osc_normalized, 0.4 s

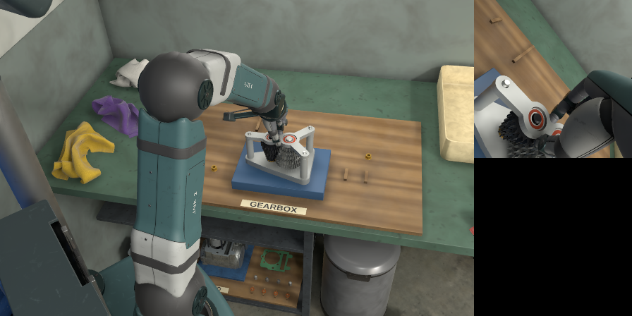R 497 287 132, 9 -10 -99, 74 67 0, 7, tips 15 32 124, 15 64 125, 6 44 63. Base. Camera -69 -478 930, 37 64 -67, 83 -55 -7

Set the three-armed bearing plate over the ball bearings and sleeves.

[-0.008, 0.014, 0.103, 0.000, 0.000, 0.000, 0.71, -0.007, -0.182, 0.058, -0.026, 0.178, 0.059, 0.000, 0.000, 0.000, 0.000, 0.000, 0.000]
